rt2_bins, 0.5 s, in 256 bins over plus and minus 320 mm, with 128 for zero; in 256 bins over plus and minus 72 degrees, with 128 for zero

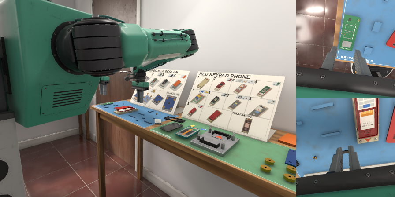R 606 41 74, 0 -1 -100, 18 98 -1, 13. L 582 361 87, -1 -1 -100, -18 -98 1, 38. Base. Camera -192 -579 305, 80 56 -21, 58 -82 3

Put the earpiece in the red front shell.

0 125 150 114 128 128 129 231 128 128 128 128 128 128 167 128 128 128
